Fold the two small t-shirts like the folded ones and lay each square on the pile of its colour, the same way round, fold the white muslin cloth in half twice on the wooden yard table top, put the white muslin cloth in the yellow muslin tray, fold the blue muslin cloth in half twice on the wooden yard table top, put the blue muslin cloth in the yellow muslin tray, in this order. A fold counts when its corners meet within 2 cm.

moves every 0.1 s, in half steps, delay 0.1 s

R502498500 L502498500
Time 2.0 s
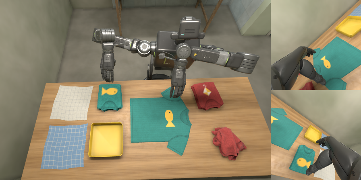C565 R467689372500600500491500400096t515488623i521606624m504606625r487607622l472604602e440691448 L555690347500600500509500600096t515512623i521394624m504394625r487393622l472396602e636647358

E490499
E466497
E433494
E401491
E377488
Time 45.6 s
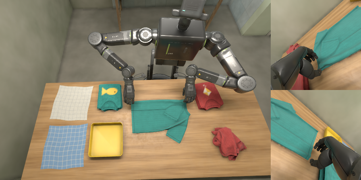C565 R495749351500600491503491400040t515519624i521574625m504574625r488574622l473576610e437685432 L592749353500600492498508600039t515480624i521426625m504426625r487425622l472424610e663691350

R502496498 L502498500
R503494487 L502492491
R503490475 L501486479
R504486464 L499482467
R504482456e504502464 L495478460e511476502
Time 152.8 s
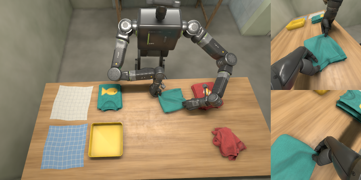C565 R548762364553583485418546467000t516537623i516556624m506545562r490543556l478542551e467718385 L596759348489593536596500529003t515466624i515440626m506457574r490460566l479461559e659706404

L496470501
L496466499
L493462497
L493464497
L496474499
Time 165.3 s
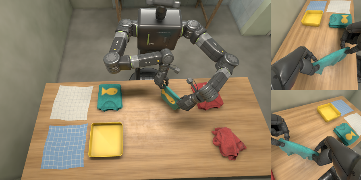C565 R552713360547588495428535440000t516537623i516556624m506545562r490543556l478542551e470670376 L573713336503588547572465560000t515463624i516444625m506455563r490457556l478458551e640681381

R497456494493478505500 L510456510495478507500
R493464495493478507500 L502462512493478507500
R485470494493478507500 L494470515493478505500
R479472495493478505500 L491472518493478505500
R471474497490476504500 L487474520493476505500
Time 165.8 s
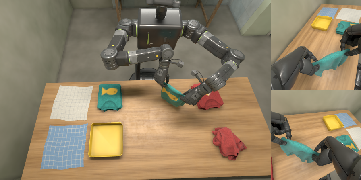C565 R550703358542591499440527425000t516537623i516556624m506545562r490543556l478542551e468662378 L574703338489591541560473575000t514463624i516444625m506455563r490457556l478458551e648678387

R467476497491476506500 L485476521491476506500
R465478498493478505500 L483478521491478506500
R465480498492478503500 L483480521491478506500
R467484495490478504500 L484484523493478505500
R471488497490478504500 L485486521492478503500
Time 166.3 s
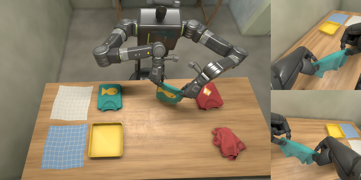C565 R542698357538592500456518412000t516537623i516556624m506545562r490543556l478542551e457661381 L570698343477592530544482588000t514463624i516444625m506455563r490457556l478458551e653676392

R475488498492480503500 L485488519492480503500
R477490498492480503500 L487488518492480503500
R479492495492482501500 L489490518494482501500
R483492497494482501500 L489492518494482501500
R483492497494482501500 L489494518494482501500
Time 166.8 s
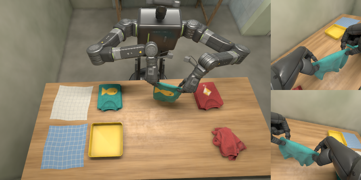C565 R536696356536593500473511404000t516537623i516556624m506545562r490543556l478542551e448662385 L567695347470593519527489596000t514463624i516444625m506455563r490457556l478458551e655674394

R485492496494482501500 L489494516494484501500
R485494496494484501500e479516510 L489492516494484501500e498484500
R485494496494486501500 L489492516494484501500
R488494498494486501500 L490494514494484501500
R489494498494486501500 L490494514494486501500
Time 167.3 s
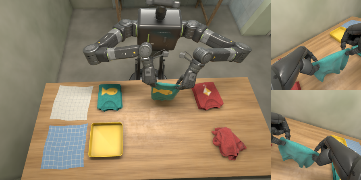C565 R532694354534594501487505401000t516537623i516556624m506545562r490543556l478542551e442665388 L564694351466594509512495599000t514463624i516444625m506455563r490457556l478458551e656671395

R489496498496484499500 L490496514494486499500
R489498496496486499500 L492496514496486499500
R489498496494486499500 L490496514496486499500
R491496497494488501500 L492498514496488501500
R496496499498492500500 L495498509496492501500
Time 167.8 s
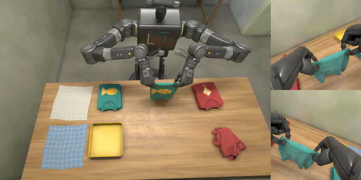C565 R530694353534594501501500400000t516537623i516556624m506545562r490543556l478542551e437668391 L562693353466594500499499600000t514463624i516444625m506455563r490457556l478458551e654669393

L499498504
hold
hold
hold
R499498504
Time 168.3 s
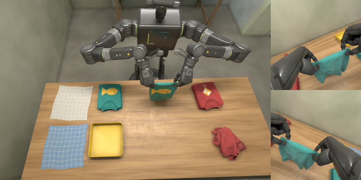C565 R529694353534594501503500400000t516537623i516556624m506545562r490543556l478542551e436669391 L562694354466594498496500600000t514463624i516444625m506455563r490457556l478458551e653669392

hold
R498498502
hold
hold
hold
hold
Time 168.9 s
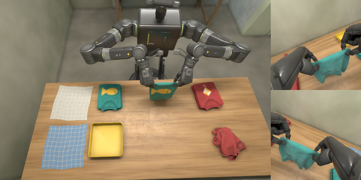C565 R529694353534594501503500400000t516537623i516556624m506545562r490543556l478542551e436669391 L562694354466594498497500600000t514463624i516444625m506455563r490457556l478458551e653669392

hold
hold
B500499500
B498494500
B496486501
L495496505 B493476502
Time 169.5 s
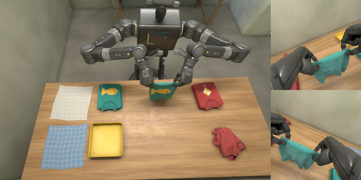C565 R529694353534594501503500400000t516537623i516556624m506545562r490543556l478542551e435669392 L561694354465594499497500600000t514463624i516444625m506455563r490457556l478458551e652669393

B491466503
B488458504
B486451504
B485445505
B483440505
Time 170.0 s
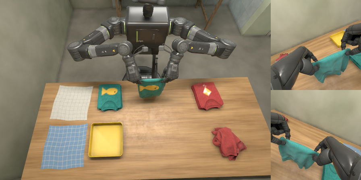C565 R508694360534594502504500400000t516537623i516556624m506545562r490543556l478542551e417669397 L540693361466594498495501600000t514463624i516444625m506455563r490457556l478458551e634669400

B482436506
B482434506
B482434506
B481435505
B482437505
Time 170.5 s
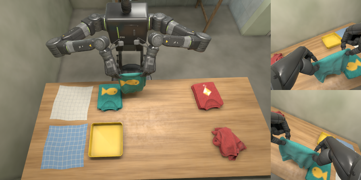C565 R476694370534594503506500400000t516537623i516556624m506545562r490543556l478542551e385669404 L508693372466594497493500600000t514463624i516444625m506455563r490457556l478458551e602669412

B484442505
B486447505
B487453504
B489461503
B491469503
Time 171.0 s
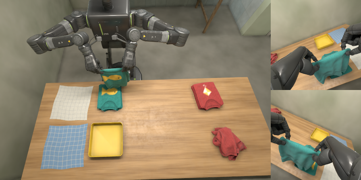C565 R448694378534594503508500400000t516537623i516556624m506545562r490543556l478542551e356669411 L480693380466594497491501600000t514463624i516444625m506455563r490457556l478458551e572669423

B494478502
B497488501
hold
hold
hold
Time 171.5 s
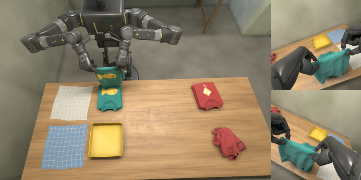C565 R441694380534594503509500400000t516537623i516556624m506545562r490543556l478542551e346669413 L473693383466594496491501600000t514463624i516444625m506455563r490457556l478458551e562669427

hold
hold
hold
hold
hold
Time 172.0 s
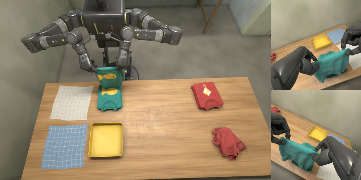C565 R441694380534594503509500400000t516537623i516556624m506545562r490543556l478542551e346669413 L473693382466594496491500600000t514463623i516444625m506455563r490457556l478458551e562669426

hold
R500498496 L500498496
R497500488498500500500 L497500488498500500500
R496500482496500500500 L496500480
R496500478496502498500 L497502476496502498500
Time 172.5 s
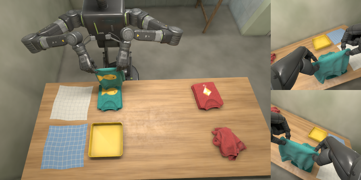C565 R441694378534594503509500400000t516537623i516556624m506545562r490543556l478542551e346669413 L473694380466594496491501600000t514463623i516444625m506455563r490457556l478458551e562669426

R497500472496502498500 L497502472496502498500
R496502468496502498500 L496502468494502501500
R496502462494502501500 L495500458494500501500
R495504454492502501500 L495502452494502499500
R494504448492502499500 L494504446492502499500
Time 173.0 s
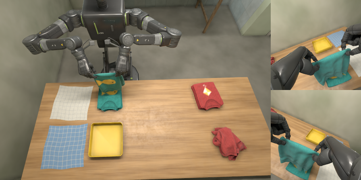C565 R440695368534594498507495400000t516537623i516556624m506545562r490543556l478542551e346671412 L472695371466594493492505600000t514463623i516444625m506455563r490457556l478458551e560671424

R494504446492502499500 L494506444492502499500
R494504442492502499500 L495504440492502499500e484502486
R493504440492502499500e506506495 L495504438490502501500
R493504440490502499500e508504495 L495504438490502501500
R494502442490502499500 L493506440492502499500
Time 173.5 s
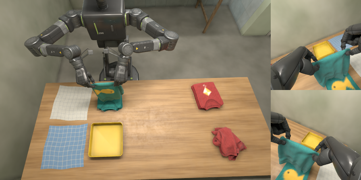C565 R438697352535593491505489401000t516537623i516557624m506545562r490543556l478542551e348674411 L471697354466593487495512599000t514463623i516443625m506455563r490457556l478458551e556673419

R494504448492502499500 L494504444492500499500
R495504452492502499500 L494504448492500501500
R495502458494502499500 L497502456492502501500
R496500466494502499500 L498500464
R497500472494502499500 L497500472494500501500
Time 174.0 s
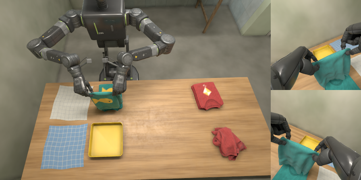C565 R437698338535592485504482402000t516537623i516557624m506545562r490543556l478542551e351676409 L469698340467593482497518598000t514463623i516443625m506455563r490457556l478458551e550675415

R498500478 L495500476494500501500
R498500480496502500500 L498500480
R498500484 L500498484
L499498492498500500500
hold
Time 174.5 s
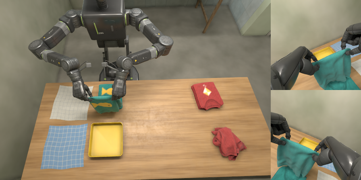C565 R436699332535592482503479402000t516537623i516557624m506545562r490543556l478542551e353677408 L469699333466592480497520598000t514463623i516443625m506455563r490457556l478458551e547676413

hold
hold
hold
hold
hold
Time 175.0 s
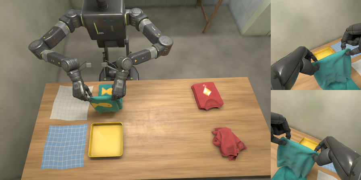C565 R436699333535592481503479402000t516537623i516557624m506545562r490543556l478542551e353677408 L468699333466592479497521598000t514463623i516443625m506455563r490457556l478458551e547677413

R502496502
hold
hold
hold
hold
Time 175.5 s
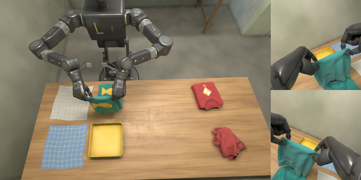C565 R436699332535592481503479402000t516537623i516557624m506545562r490543556l478542551e353677407 L468699333466592479497521598000t514463623i516443625m506455563r490457556l478458551e547677413

hold
hold
hold
hold
hold
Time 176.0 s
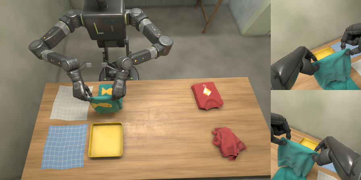C565 R436699332535592481503479402000t516537623i516557624m506545562r490543556l478542551e353677407 L468699333466592479497521598000t514463623i516443625m506455563r490457556l478458551e547677413

hold
hold
hold
hold
hold
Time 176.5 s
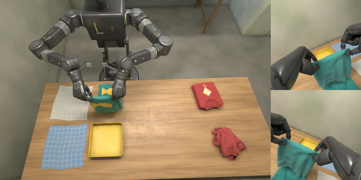C565 R436699332535592481503479402000t516537623i516557624m506545562r490543556l478542551e353677407 L468699333466592479497521598000t514463623i516443625m506455563r490457556l478458551e547677413

hold
hold
hold
R499502490 L501502490
R498508478 L500508478
R499512472498500500500 L499512472
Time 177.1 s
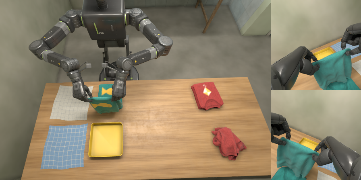C565 R436699331535592481503479402000t516537623i516557624m506545562r490543556l478542551e354677407 L469699332466592479497521598000t514463623i516443625m506455563r490457556l478458551e547677413

R499512476e509502495 L499512476498500500500
R498512480 L500510480
R498510484498500500500 L498512484496500498500
R501512488496500500500 L499512488e491502495
R501514490 L501516490
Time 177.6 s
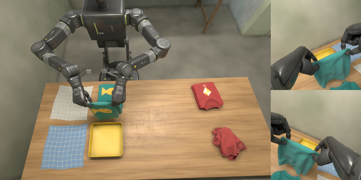C565 R436703324534592480503478402000t516537623i516557624m506545562r490543556l478542551e356679406 L468703325467592478497522597000t514463623i516443625m506455563r490457556l478458551e544679411

R499516492498500498500 L499514492496500500500
R500518496498500498500 L500518496
R498520500496500500500 L498520502496500500500
R499522506496500500500 L501522506496500500500
R499524512496500498500 L499526512496500500500
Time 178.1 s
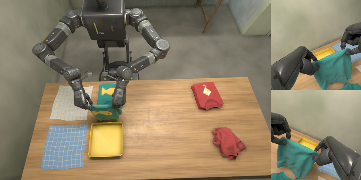C565 R436709323535591478503475403000t516537623i516557624m506545562r490543556l478542551e356682406 L468709324467591476497525597000t514463623i516443625m506455563r490457556l478458551e543681411

R500524516494500499500 L500524516494500501500
R498518520494500501500 L500516520494500501500
R498508522494500501500 L500508522494500501500
R499502528494500501500 L499502526
R500502532494500501500 L500502532496500498500
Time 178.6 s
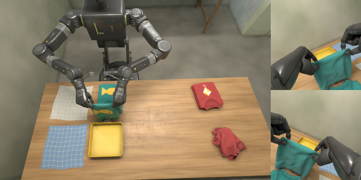C565 R436713327535590473503471404000t516537623i516557624m506545562r490543556l478542551e353686408 L468714328466590472497529596000t514463623i516443625m506455563r490457556l478458551e547686413

R500500536494500499500e481502510 L498500538494500499500e517502512
R498500538496500498500 L498500540494500499500e517502512
R496500541496500500500 L498500538494500501500e515508512
R498502538494500501500 L498502538494500501500e515508512
R500504536494500499500 L498504538494500501500
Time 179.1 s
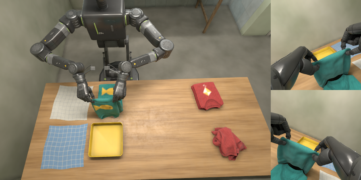C565 R435714336535588469503466406000t516537623i516557624m506545562r490543556l478542551e348687411 L468714337467588467497534594000t514463623i516443625m506455563r490457556l478458551e551687416

R500506538494498499500 L498506538494500499500
R498504538494498501500 L498504538494500499500
R498506538494500501500 L498504538494500501500
R498508538494500501500 L498508538494500501500
R498508538492500499500 L498510538494500499500
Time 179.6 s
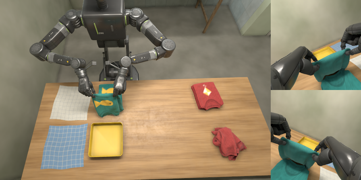C565 R435716346535586464503461408000t516537623i516557624m506545562r490543556l478542551e344691414 L467716347467586462497540592000t514463623i516443625m506455563r490457556l478458551e555690419

R498510538492500499500 L498510538494500499500
R500512538494500501500 L498510536494500501500
R500512536494500501500 L498512536492500501500e509512511
R500512536494500499500 L498514536492500499500
R498516536494500499500e491512511 L498516536494500499500
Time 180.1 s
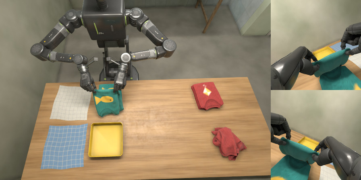C565 R435719355535584458503455411000t516537623i516557624m506545562r490543556l478542551e341695417 L467719356467584456497546589000t514463623i516443625m506455563r490457556l478458551e558694422

R498518534494500501500 L500518534494500501500
R498520534494500501500 L500518534494500501500
R500520532494500501500 L500520532494502499500
R499520530494500501500 L497520530494500499500
R499520530494500499500 L497522530494500501500
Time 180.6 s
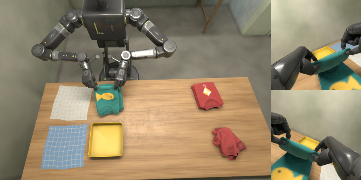C565 R435724363535581454503450414000t516537623i516557624m506545562r490543556l478542551e339700420 L467724364467581452498550586000t514463623i516443625m506455563r490457556l478458551e560699426

R499522528494500499500 L497522528496500500500
R499520526 L499520526496500500500
R499520524496500500500 L499520524496500498500
R499522524496500500500 L501522524496500498500e501514510
R499524524496500500500 L501522524496500500500e501514510
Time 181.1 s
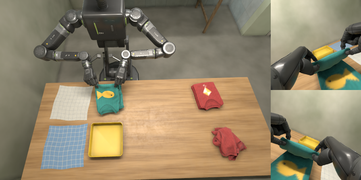C565 R434730370536579450502446416000t516538623i516557624m506545562r490543556l478542551e338706423 L466730371468579448498554584000t514463623i516443625m506455563r490457556l478458551e560705428

R500522522496500498500 L500522522496500500500e501516510
R500522520496500498500 L498524520496500500500
R500520518496500500500 L498522518496500500500
R498522518496500500500e499512508 L498522518496500500500
R500522518 L500520518496500498500
